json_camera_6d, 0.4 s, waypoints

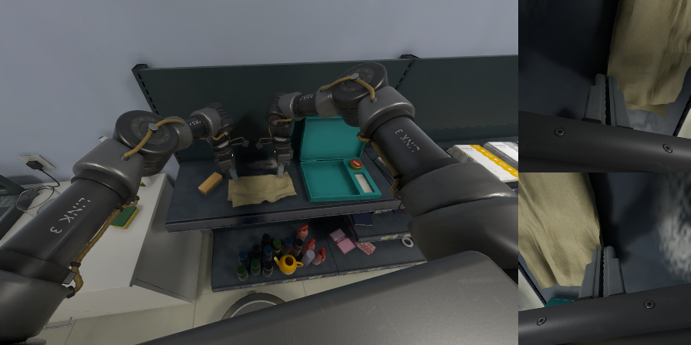R 89 5 732, 3 83 56, -10 -55 83, 2. L -98 22 717, 25 77 59, 11 58 -81, 2. Base. Head -13 49. Camera 576, 0 -66 -75
{"right": {"position": [0.089, 0.005, 0.732], "rotation": [-0.994, 0.081, -0.069, -0.102, -0.553, 0.827], "gripper": 0.002}, "left": {"position": [-0.098, 0.022, 0.717], "rotation": [0.963, -0.263, -0.061, 0.107, 0.579, -0.808], "gripper": 0.002}, "base": [0.000, 0.000, 0.000], "head": [-0.218, 0.849]}

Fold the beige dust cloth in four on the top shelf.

{"right": {"position": [0.090, -0.003, 0.724], "rotation": [-0.994, 0.077, -0.073, -0.104, -0.558, 0.823], "gripper": 0.022}, "left": {"position": [-0.099, 0.013, 0.709], "rotation": [0.964, -0.259, -0.065, 0.104, 0.587, -0.803], "gripper": 0.022}, "base": [0.000, 0.000, -0.001], "head": [-0.217, 0.848]}
